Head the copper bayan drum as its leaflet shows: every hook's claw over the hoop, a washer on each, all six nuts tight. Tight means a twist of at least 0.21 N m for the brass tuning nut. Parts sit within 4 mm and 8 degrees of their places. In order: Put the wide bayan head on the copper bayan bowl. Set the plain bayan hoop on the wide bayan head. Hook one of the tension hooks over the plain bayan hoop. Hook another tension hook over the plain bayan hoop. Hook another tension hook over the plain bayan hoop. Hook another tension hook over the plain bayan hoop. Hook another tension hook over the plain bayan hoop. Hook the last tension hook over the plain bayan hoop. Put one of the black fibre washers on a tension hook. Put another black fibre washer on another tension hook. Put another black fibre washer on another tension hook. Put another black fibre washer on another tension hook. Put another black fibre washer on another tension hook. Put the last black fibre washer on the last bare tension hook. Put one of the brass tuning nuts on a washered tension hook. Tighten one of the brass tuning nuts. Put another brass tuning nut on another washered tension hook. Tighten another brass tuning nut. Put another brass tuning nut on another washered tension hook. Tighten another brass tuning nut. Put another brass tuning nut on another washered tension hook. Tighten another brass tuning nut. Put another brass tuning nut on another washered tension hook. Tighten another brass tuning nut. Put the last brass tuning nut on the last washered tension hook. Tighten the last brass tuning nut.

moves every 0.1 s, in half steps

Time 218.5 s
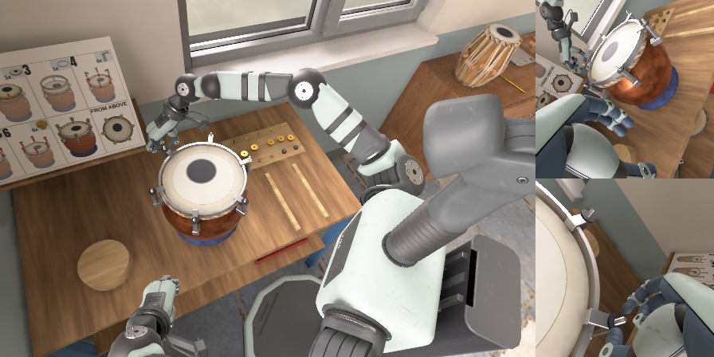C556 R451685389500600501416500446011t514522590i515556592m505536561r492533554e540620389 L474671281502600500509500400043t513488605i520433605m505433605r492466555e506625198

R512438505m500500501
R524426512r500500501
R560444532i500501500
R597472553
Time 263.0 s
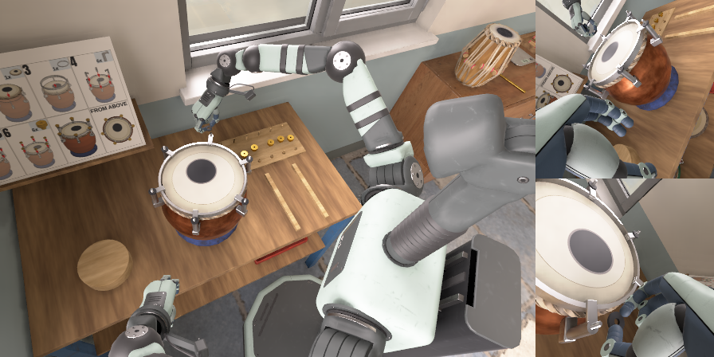C556 R479679405500600500432500427007t515525591i515551592m506537555r492535549e560610403 L474671281502600500509500400043t513488605i520433605m505433605r492466555e506625198

hold
hold
R504500501
R505500503
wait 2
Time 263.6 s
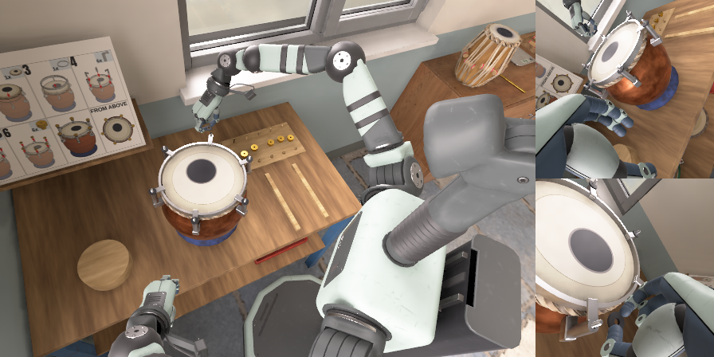C556 R480679406500600500432500427007t515525591i515551592m506537555r492535549e560610403 L474671281502600500509500400043t513488605i520433605m505433605r492466555e506625198

hold
R506500498
R510500499
R514500498
R514502498
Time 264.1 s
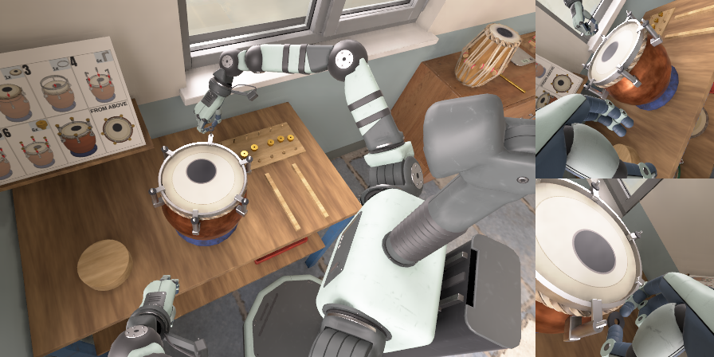C556 R481680405500600500432500427007t515525591i515551592m506537555r492535549e562609404 L474671281502600500509500400043t513488605i520433605m505433605r492466555e506625198

R512506499
R510508499
R508506498
R503506497
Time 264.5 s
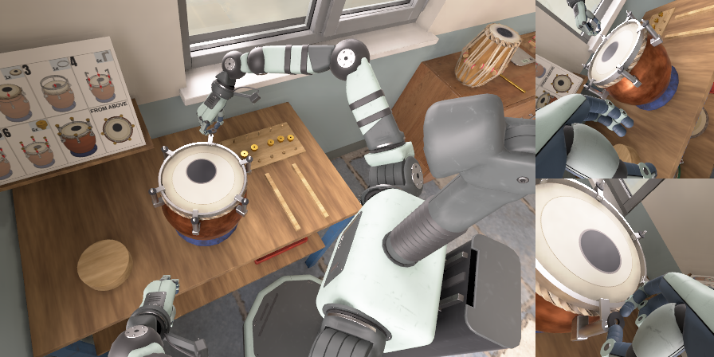C556 R483681405500600500432500427007t515525591i515551592m506537555r492535549e563609404 L474671281502600500509500400043t513488605i520433605m505433605r492467555e506625198

R498506499
R496504499
R498504499
R499504498502500499500
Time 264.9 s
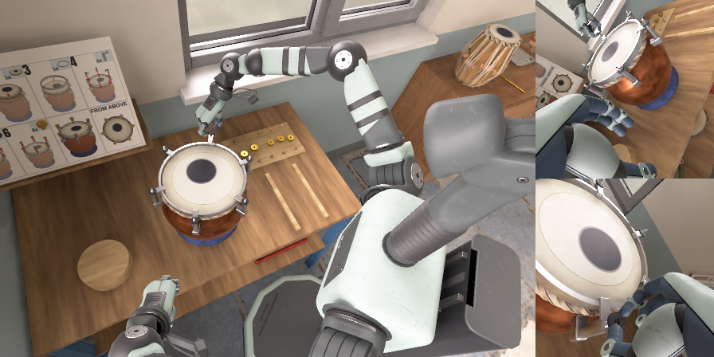C556 R482683405500600500432500427007t515525591i515551592m506537555r492535549e562610404 L474671281502600500509500400043t513488605i520433605m505433605r492466555e506625198

R500502500
R500500500
R500502500
R502504499
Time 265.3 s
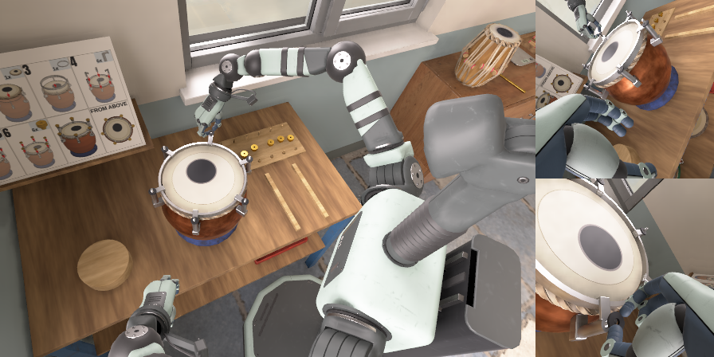C556 R481684405500600500432501427007t515525591i515551592m506537555r492535549e561610404 L474671281502600500509500400043t513488605i520433605m505433605r492466555e506625198

R504506499
R504508499t500505497i500496498
R502510501
R502510501
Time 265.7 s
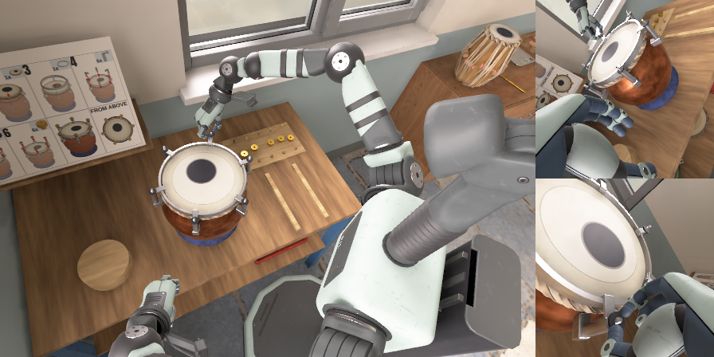C556 R481686405500600500432501427007t515525591i515551592m506537555r492535549e560611404 L474671281502600500509500400043t513488605i520433605m505433605r492466555e506625198

R502508501
R504504499
hold
hold
Rt501504498
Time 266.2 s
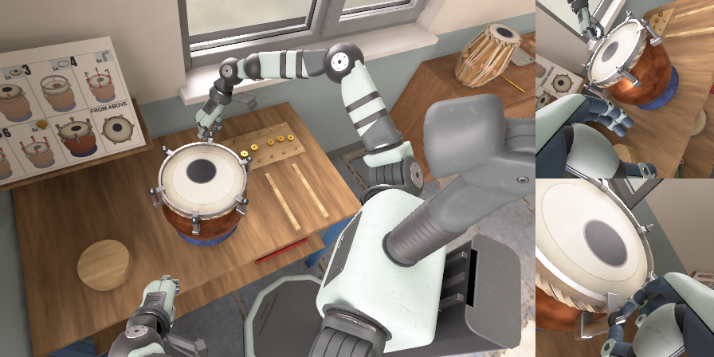C556 R481687405500600500432501427007t515525590i515552592m506537555r492535549e560611404 L474671281502600500509500400043t513488605i520433605m505433605r492466555e506625198

Rt500502499i500498499
Rt500499500i500501500
hold
Rt500499500
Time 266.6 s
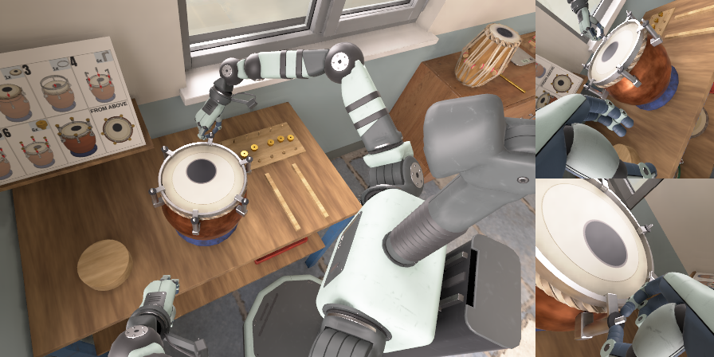C556 R481687405500600500432501427007t515524590i515552592m506537555r492535549e560611404 L474671281502600500509500400043t513488605i520433605m505433605r492466555e506625198

Rt499497500i499505500m500500503r500499502
Rm500500505r500499504
Rt500499500m500500505r500499505
Rm500500504r500500505
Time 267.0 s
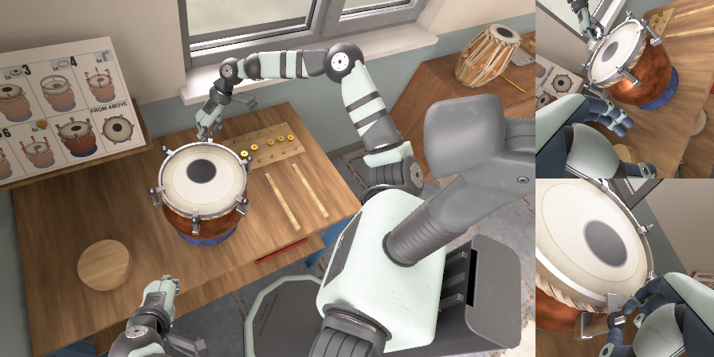C556 R481687405500600500432501427012t514522590i514557592m506537559r492534552e560611404 L474671281502600500509500400043t513488605i520433605m505433605r492466555e506625198

R502486499i500500499m500500503
R502468499
R502450499
R504440499
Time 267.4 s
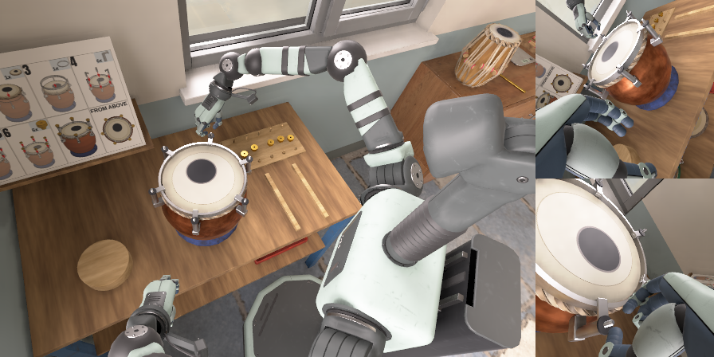C556 R481681405500600500432501427012t515523590i514557591m506537562r492534555e562609403 L474671281502600500509500400043t513488605i520433605m505433605r492466555e506625198

R504444499
R502456499
R502474499
hold
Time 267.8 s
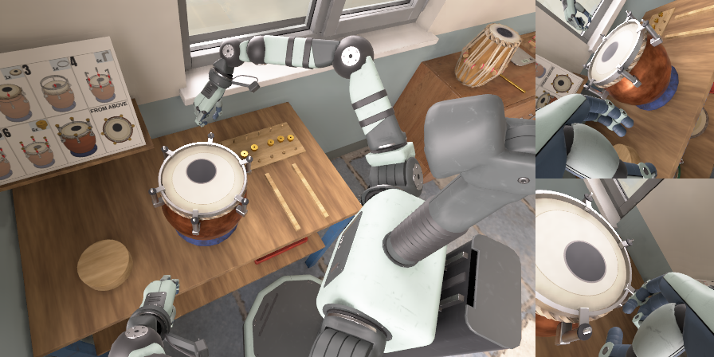C556 R481671405500600500432500427012t515523590i514557591m506537562r492534555e563605402 L474671281502600500509500400043t513488605i520433605m505433605r492466555e506625198

hold
hold
Rt500499502i500502503m500500502
Rt500492509i500510511m499501514
Rt500480514i500522514m498516533
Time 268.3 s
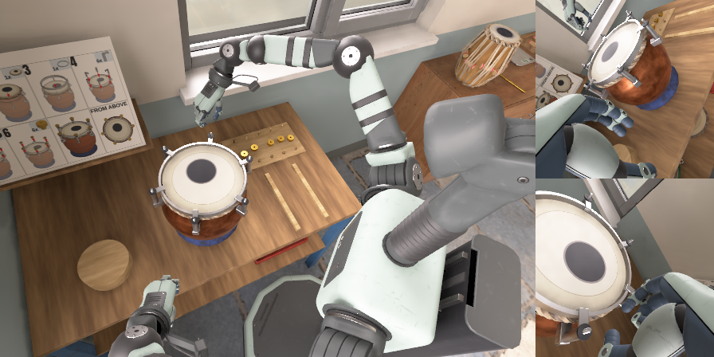C556 R481671405500600500432501427018t515519596i514563599m505536570r492534555e563605402 L474671281502600500509500400043t513488605i520433605m505433605r492466555e506625198

Rt499472511i502525510m499537540
Rt499474504i505519503m500546529
Rt498484499i505509499m501537512
Ri504506499m501523501
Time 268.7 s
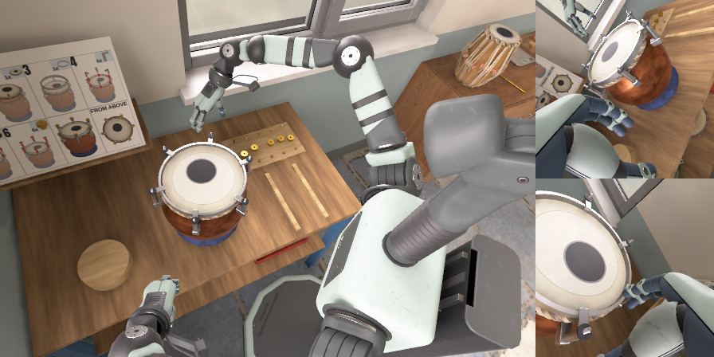C556 R481671405500600500432501427081t513491603i518586605m504582606r492534555e563605402 L474671281502600500509500400043t513488605i520433605m505433605r492466555e506625198

hold
Rt500501501i501501500m501501500
R509498512500504500500t500509502i500493501m501494500
R520500528500512500500t500513501i500489501m500490500
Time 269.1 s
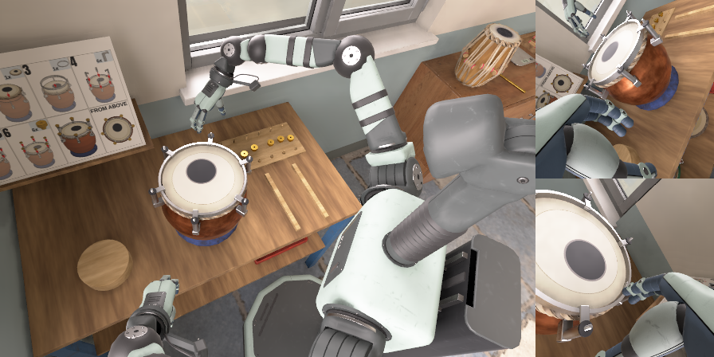C556 R482671407501600500430501428079t513493604i520584605m506584605r492534555e564605402 L474671281502600500509500400043t513488605i520433605m505433605r492466555e506625198

R530514546501522502500i500487501m500489500e531506523
R538536560501532502500t500508500i500489500m500489500
R541566562500540500500i500489500m500489500
R537594556500546500500t500503499i500490500m500489500
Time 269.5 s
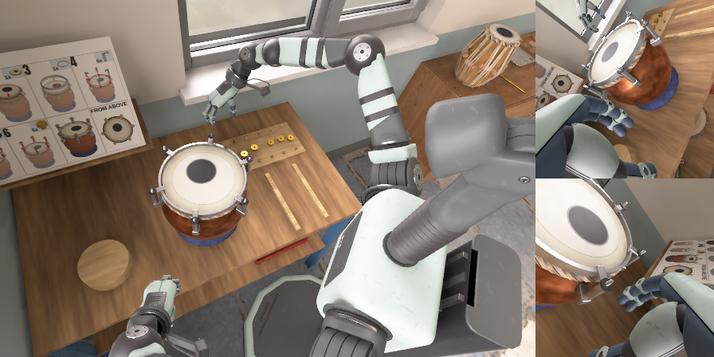C556 R490682419500600500414500449054t513504605i520570606m505571605r492534555e572607408 L474671281502600500509500400043t513488605i520433605m505433605r492466555e506625198

R529614548500548500500t500506500i500497500m500495500
R525626541500546500500t500509500i500496500m500495500
R521628534501542502500t500501500i500498500m500499500
R520624530501542502500t500504499i500494499m500496499r500500498
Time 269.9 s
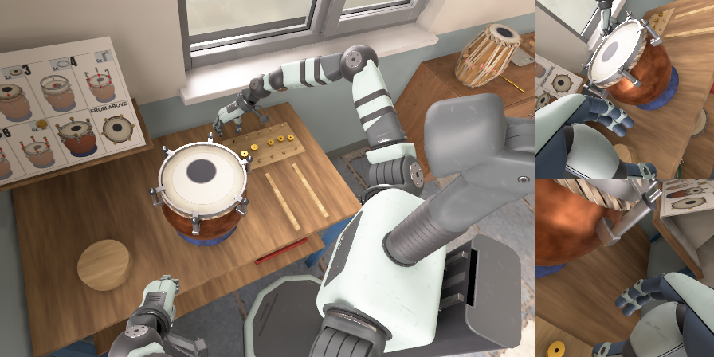C556 R495709428500600500402500480043t513510605i520565606m505566605r492534555e574618414 L474671281502600500509500400043t513488605i520433605m505433605r492466555e506625198

R518614528500538500500t500499500i500499500m500499500r500499500
R517600525500532500500t500504500r500500501
R513586517502526501500t500502500i500501500m500499500
R507572511502516501500t500507499i500497499m500497499r500500499e485554506
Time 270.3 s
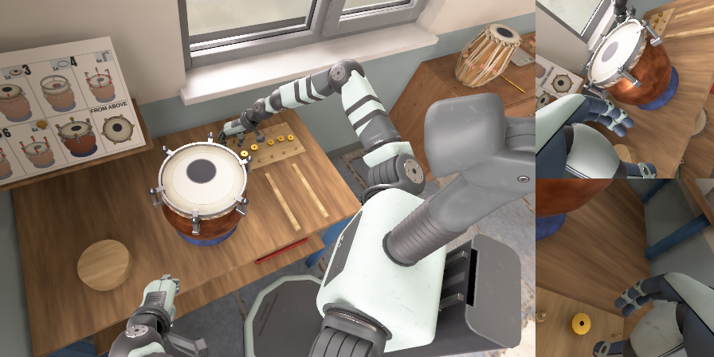C556 R498731433500600501400500503039t513512605i520564605m505564605r492534556e570631417 L474671281502600500509500400043t513488605i520433605m505433605r492466555e506625198

R503558505501508502500t500502500i500501500m500501500r499500500
R502544501t500501500i500501500m500501500
R501526498500500500500r500500501
hold
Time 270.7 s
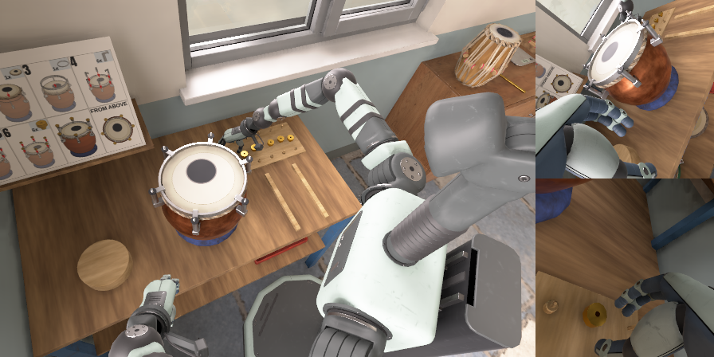C556 R498739433500600500400500505038t513514605i520564605m505564605r491534555e568639418 L474671282502600500509500400043t513488605i520433605m505433605r492467555e506625198

hold
hold
hold
R501502498500494500500
R498504494500488500500
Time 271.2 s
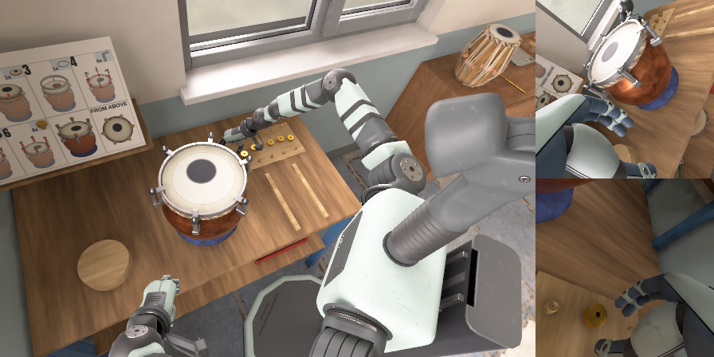C556 R498739433500600500400500503038t513514605i520564605m505564605r492534556e568639418 L474671281502600500509500400043t513488605i520433605m505433605r492466555e506625198

R496506493500484500500
R496506493501482502500
R498506492501482502500
R496506491500482500500
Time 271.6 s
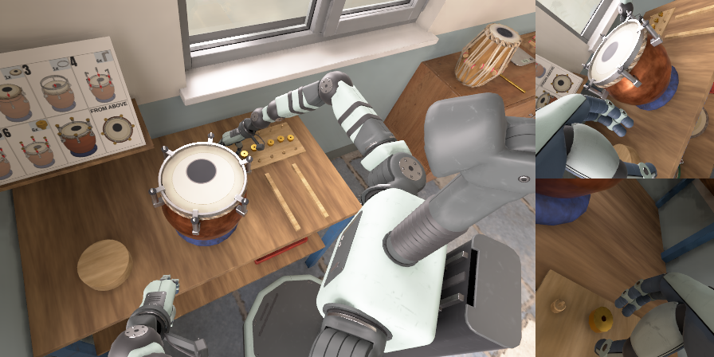C556 R497741432499600500400500490038t513514605i520564605m505564605r492534556e566641417 L474671281502600500509500400043t513488605i520433605m505433605r492466555e506625198

R496508493500484500500
R498512492500484500500
R498518494
R499522498500496500500
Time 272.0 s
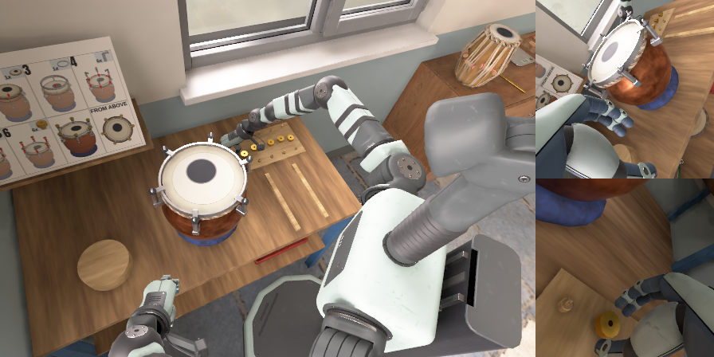C556 R496744430500600501402500479038t513514605i520564605m505564605r492534556e563645416 L474671281502600500509500400043t513488605i520433605m505433605r492466555e506625198

R502514499
hold
hold
Rt500502500i500499500m500499500
Rt500505500i500495500m500495500
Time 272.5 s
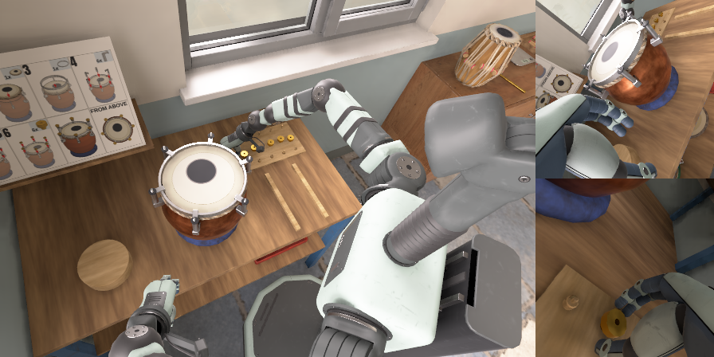C556 R496746430500600500402500479037t513515605i520564605m505564605r492534556e563646416 L474671281502600500509500400043t513488605i520433605m505433605r492466555e506625198

hold
Rt500505500i500495500m500495500
Rt500505500i500495500m500495500
Ri500496500m500495500
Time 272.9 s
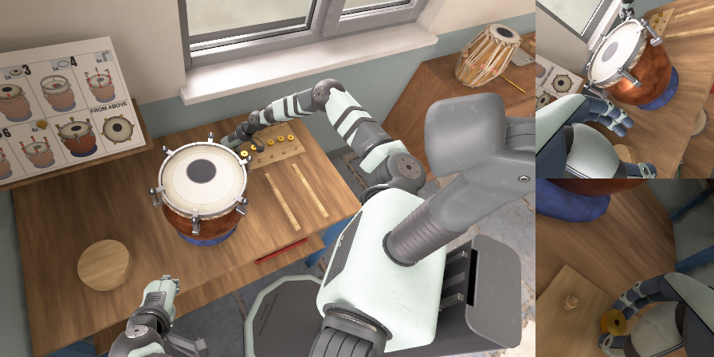C556 R496746430500600500402500479025t513520605i520558605m505557605r492534556e563646416 L474671281502600500509500400043t513488605i520433605m505433605r492466555e506625198

Rt500505500i500495500m500495500
Rt500501500i500499500m500499500
Rt500507498i500497499m500498499r500500499
R502500499t501514496i499495498m500495498r500500497
Rt502518494i499492498m500492497
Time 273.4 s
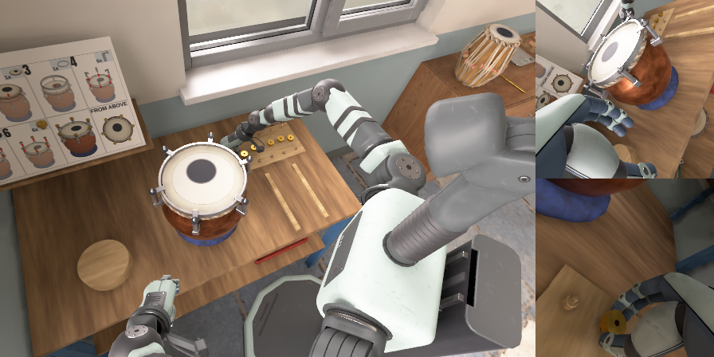C556 R496746430500600500402500479022t513522604i520556605m505556605r492534555e563647416 L474671281502600500509500400043t513488605i520433605m505433605r492466555e506625198

Ri499492498
Ri499491498m499491497r500500498
Rr500500498
Rt501516496r500500498
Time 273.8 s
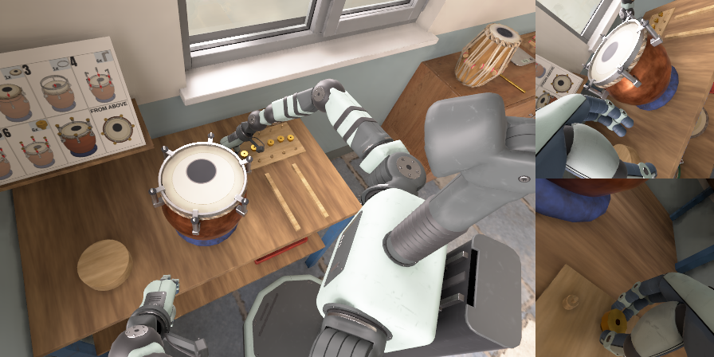C556 R496746430500600500402500479020t513523604i520556605m505556605r492534552e563647416 L474671281502600500509500400043t513488605i520433605m505433605r492466555e506625198

Rr500500498
hold
Rr500500498
R499498498
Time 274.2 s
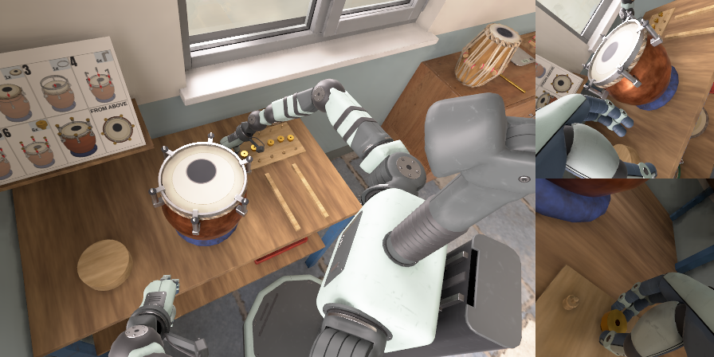C556 R496746430500600500402500479020t513523605i520555605m504555605r492534549e563647416 L474671281502600500509500400043t513488605i520433605m505433605r492466555e506625198

hold
Rt500517495r500501499
hold
hold
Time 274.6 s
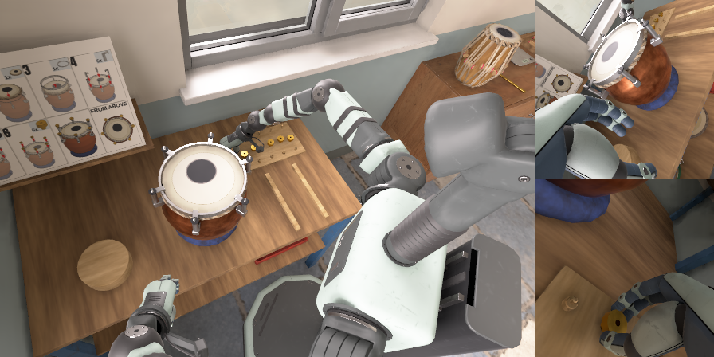C556 R495746430500600500402500479020t513523604i520555605m504556605r492535548e563647415 L474671281502600500509500400043t513488605i520433605m505433605r492466555e506625198

R502484499r500501499
R502466499
R504452499
R503444497500498500500
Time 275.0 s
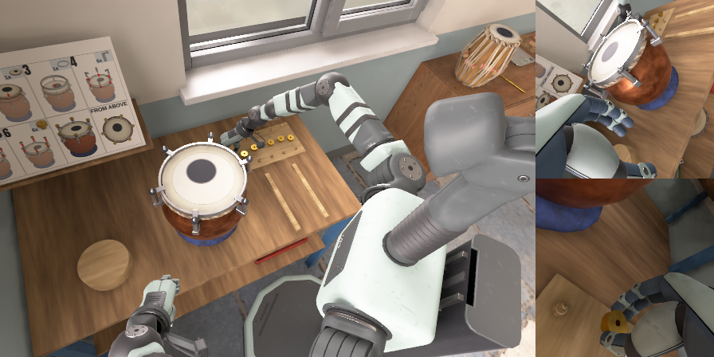C556 R496739430500600500402500479020t512523604i520555605m504556605r492536547e564641416 L474671281502600500509500400043t513488605i520433605m505433605r492466555e506625198

R500438494500496500500
R500430492500494500500
R501416489500492500500
R500400485500490500500e526438495
